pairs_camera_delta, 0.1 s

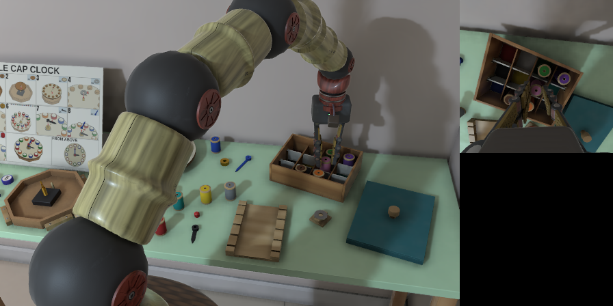R 258 10 1239, 5 80 60, 100 0 -8, 28. Base. Camera 843, -5 -79 -61

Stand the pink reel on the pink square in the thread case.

position x=+1 y=+6 z=+5 rotation rx=+0.1 ry=+0.0 rz=+0.0 grip=+10
